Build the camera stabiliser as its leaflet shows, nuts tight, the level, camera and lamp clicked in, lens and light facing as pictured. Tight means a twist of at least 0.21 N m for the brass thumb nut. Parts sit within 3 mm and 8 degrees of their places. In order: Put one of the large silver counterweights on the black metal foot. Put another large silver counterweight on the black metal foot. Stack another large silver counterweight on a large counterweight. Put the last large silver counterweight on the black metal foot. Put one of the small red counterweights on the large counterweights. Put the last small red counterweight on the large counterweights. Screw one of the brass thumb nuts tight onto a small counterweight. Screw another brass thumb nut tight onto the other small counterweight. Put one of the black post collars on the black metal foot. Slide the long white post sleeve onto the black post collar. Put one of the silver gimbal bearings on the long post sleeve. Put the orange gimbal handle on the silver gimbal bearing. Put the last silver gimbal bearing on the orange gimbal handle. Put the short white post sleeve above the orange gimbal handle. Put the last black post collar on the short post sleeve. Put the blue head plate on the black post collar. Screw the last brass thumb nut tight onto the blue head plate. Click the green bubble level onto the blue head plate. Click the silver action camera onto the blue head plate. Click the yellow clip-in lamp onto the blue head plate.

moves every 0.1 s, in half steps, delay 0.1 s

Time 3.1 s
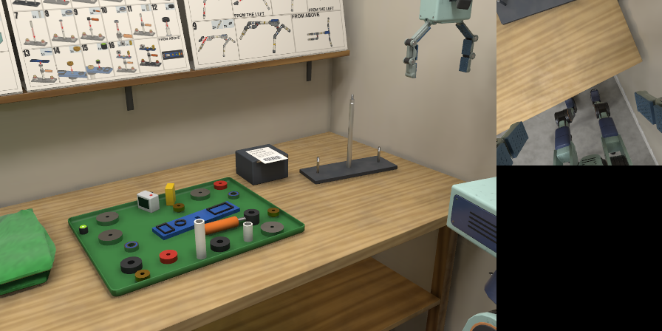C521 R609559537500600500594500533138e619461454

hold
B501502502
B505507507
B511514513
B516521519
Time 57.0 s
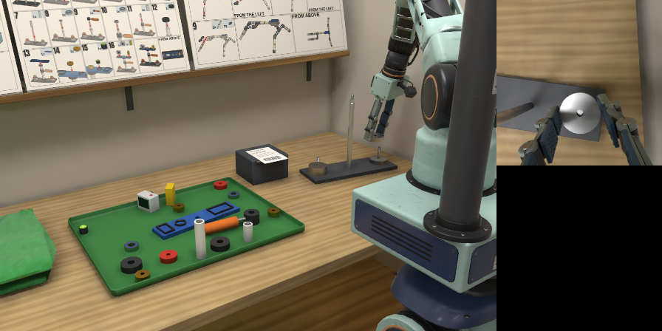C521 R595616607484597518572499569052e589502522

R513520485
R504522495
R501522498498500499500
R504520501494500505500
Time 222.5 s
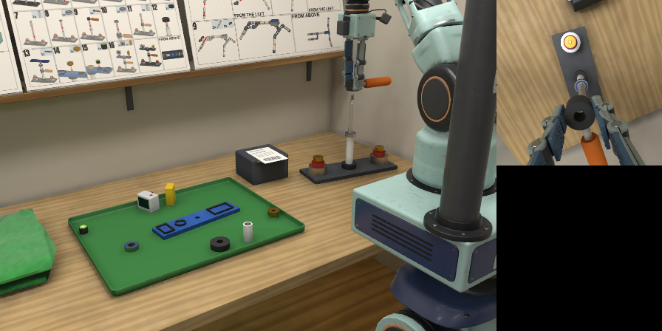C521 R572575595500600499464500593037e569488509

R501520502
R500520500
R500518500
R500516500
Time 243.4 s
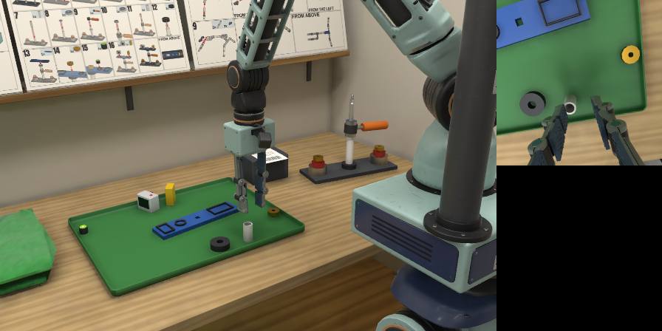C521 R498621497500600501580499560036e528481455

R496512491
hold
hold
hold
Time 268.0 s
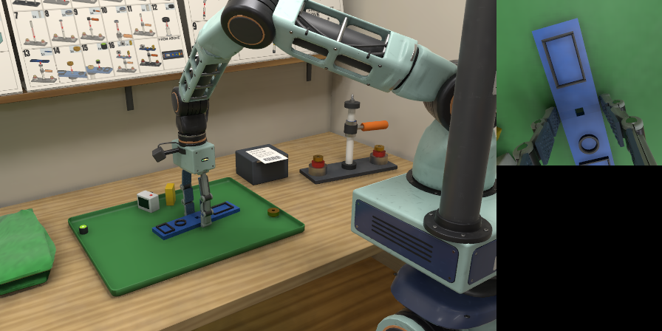C521 R466636519500600500563500422054e502516457

hold
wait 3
R500488500500498500490
R502476501500494500500
R508468500500486500500
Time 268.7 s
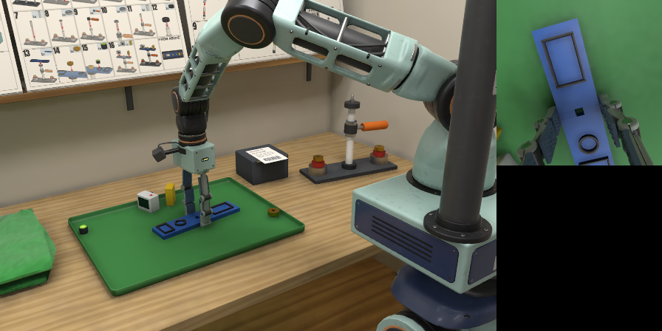C521 R466635519500600500564500423054e503514457

R516468501500476500500
R526466503500468500500
R534464506500464500500
R540466507498464499500e522462504
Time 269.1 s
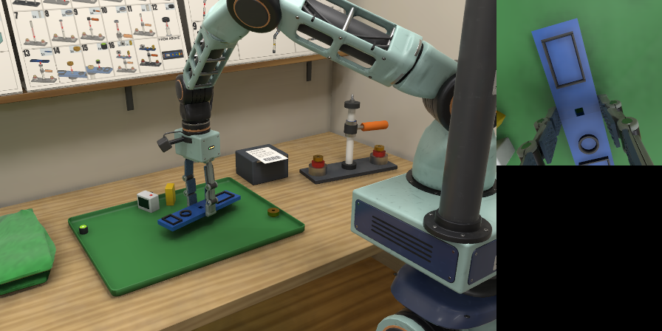C521 R470628520500600500578501437054e507506457

R543468508499464498500
R547470512501464498500
R549468512500462500500
R550468515500462500500
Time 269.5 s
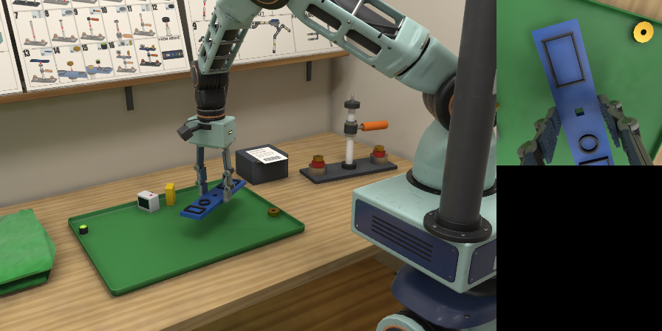C521 R480621522500600500592500461054e514497459

R549470516501464498500
R551472519501464498500
R551472519498464499500
R553472520498462499500
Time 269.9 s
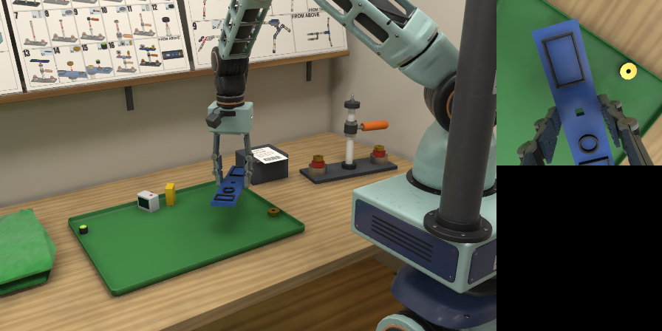C521 R491615525500600500599500489054e521489463

R552472521501462498500
R553472524501464498500
R553472526500464500500
R554472528500462500500
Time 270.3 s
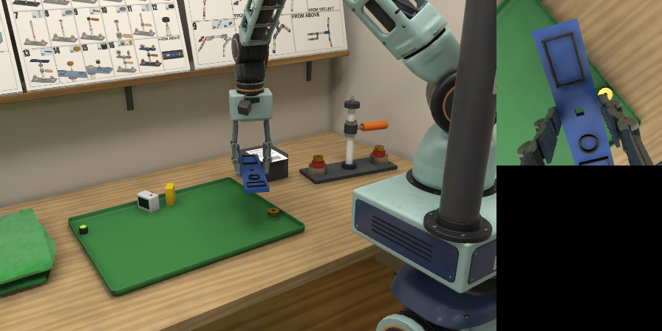C521 R503608530500600500599500517054e530482468

R554472528501464498500e531480515
R554472530501464498500e529482515
R553474532500464500500e532484518
R553474534500462500500e536484521
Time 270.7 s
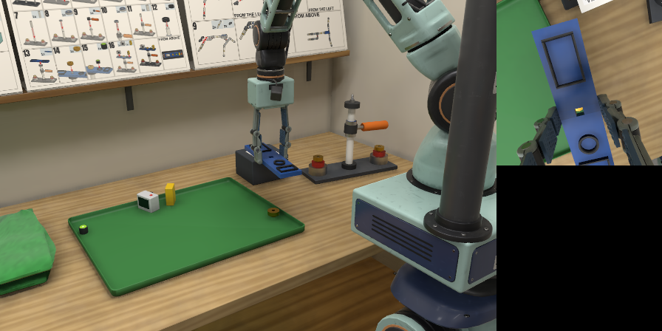C521 R514602537500600500590500544054e537478471

R553472534501462498500
R553470534501462498500
R552472536500464500500
R551472538500464500500
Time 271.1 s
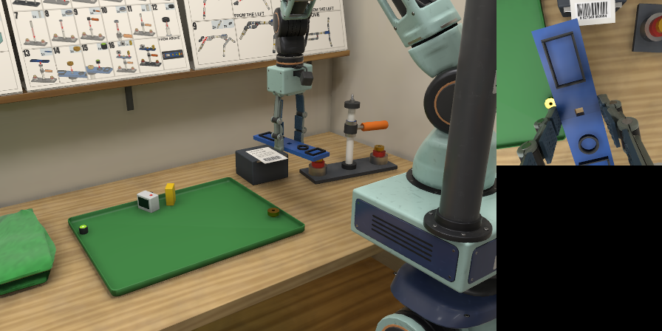C521 R526596544500600500574500568054e545475476

R551472540500464500500
R551472540501464498500
R553472540501464498500
R550470542500464500500
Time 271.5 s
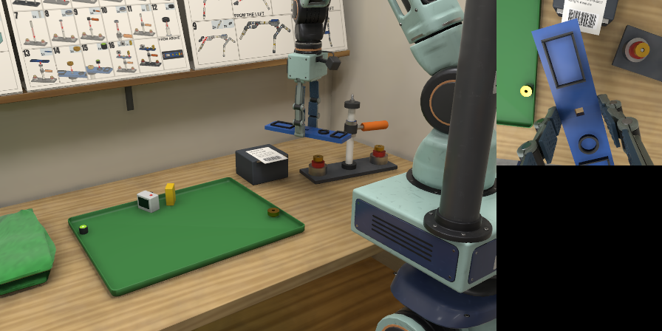C521 R538590552500600500552500585054e552473480

R552470542500462500500
R552472542500462500500
R550472544500464500500e519504522
R550472544500464500500e517506522
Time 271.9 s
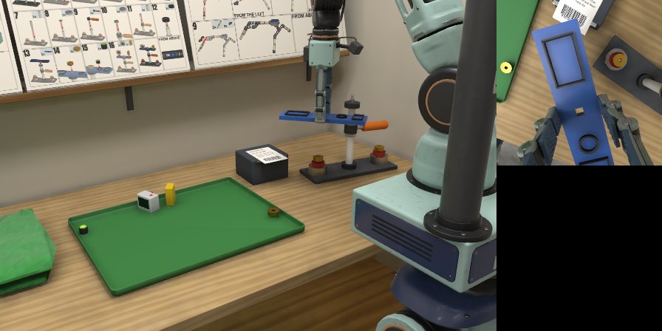C521 R549584562500600500526500597054e558473485

R550472544502462499500e518506524
R549472546502462499500
R547474545500464500500
R549476546500464500500
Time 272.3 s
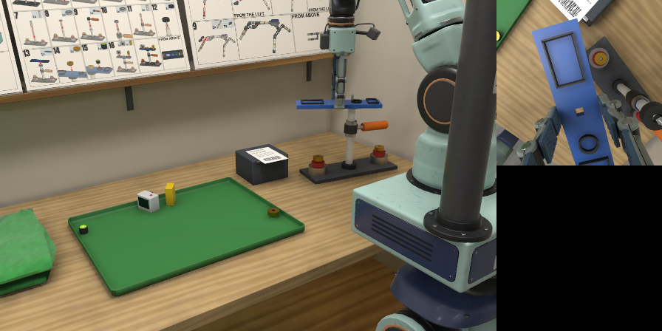C521 R560578571500600500498500600054e562475491

R549476546500464500500
R543478540502468501500
R536484533502472501500
R527492522501480498500
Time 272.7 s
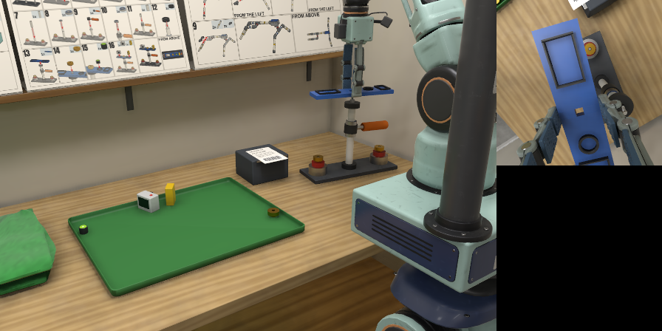C521 R570573580500600500472500596054e567478497

R516496515501488498500
R506498508
R501500502502498501500
hold
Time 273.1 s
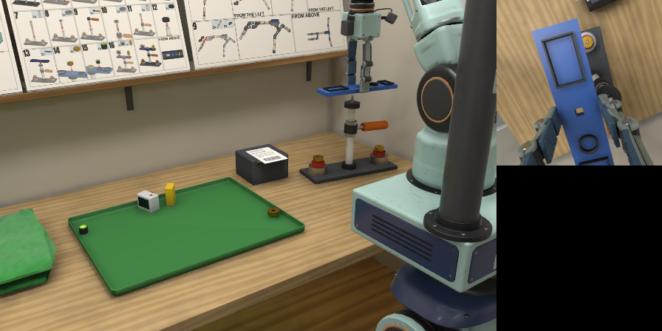C521 R573572583500600500465500594054e568479499

hold
R499502518498500499500
R497504539
R497510553
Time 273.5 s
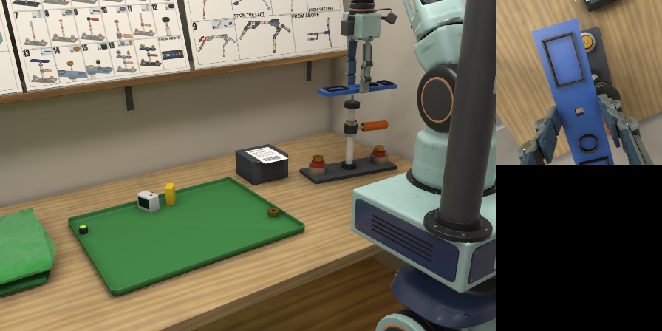C521 R573573586500600500464500593054e568482502

R497512553500498500500
R498516537
R498518520
R500520508
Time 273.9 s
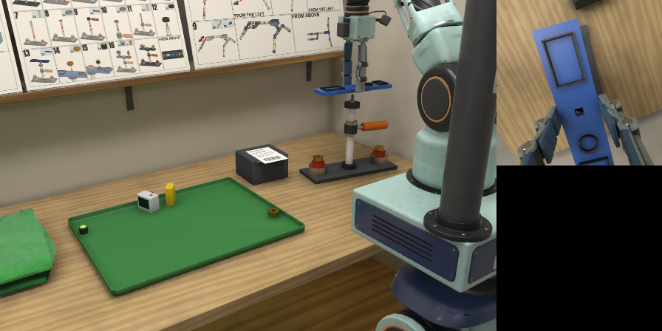C521 R572576595501600499463501593054e568489510

R499520502
R500518500
R500514500
R501514498
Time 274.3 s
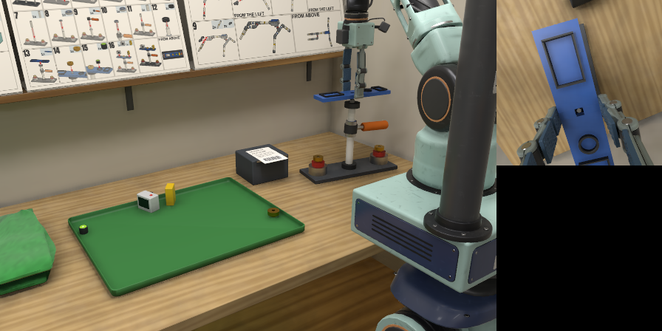C521 R572580596501600499463501593054e568490511

R501514498
R500514500
R500512500e493508504
R500508500
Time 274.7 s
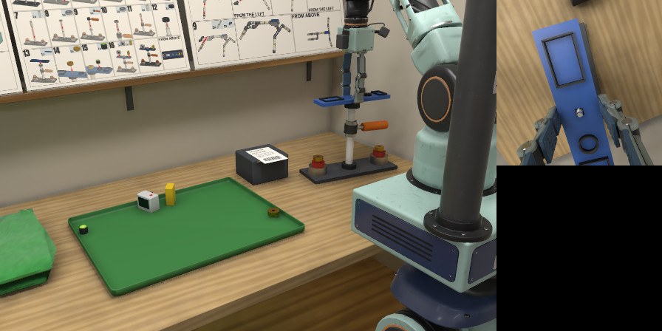C521 R572583596500600499463501593054e567491511

hold
hold
R500502500500500500512
hold
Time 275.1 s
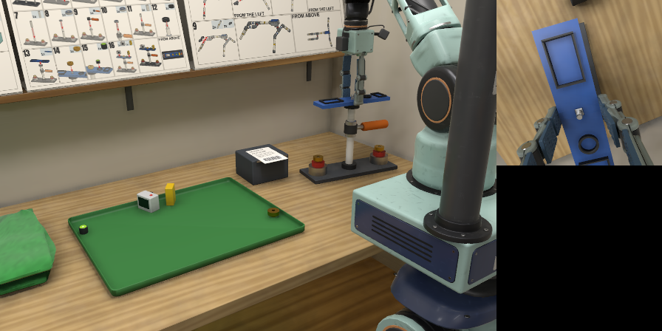C521 R572584596500600500463501593054e567491511

hold
hold
R500496500
R501476498
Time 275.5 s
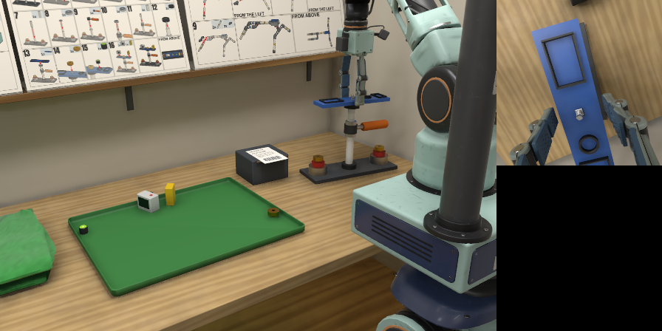C521 R572584596500600499463501593066e567491511

R499456496
R492442483500498500500
R482442468
R468456445500498500500
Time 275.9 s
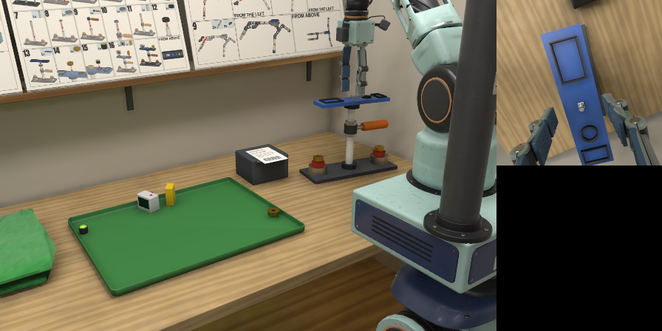C521 R571575593500600500463500593066e567486506

R457472427498496499477
R448492414498494499500
R443510410498494499500
R439522409
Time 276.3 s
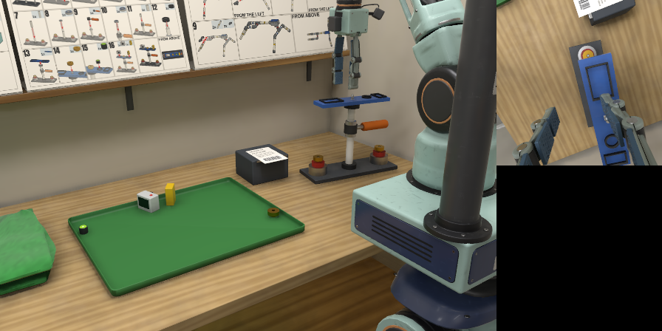C521 R561570577501600500460500591050e565475491

R438528413500496500500
R437534417499494502500e488476449
R437538417498494501500
R436542421498494499500
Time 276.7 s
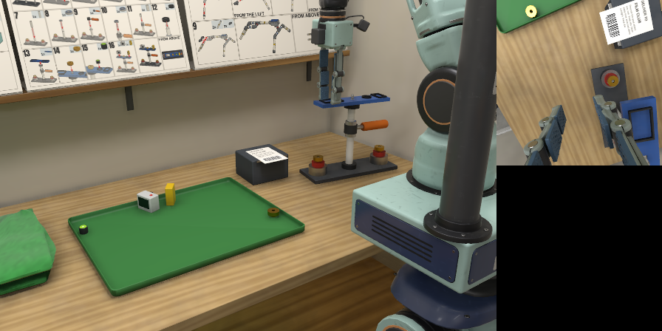C521 R548577558500600500456500590043e563469479

R434544425
R433550429500496500500
R435556431499494502500
R437560436
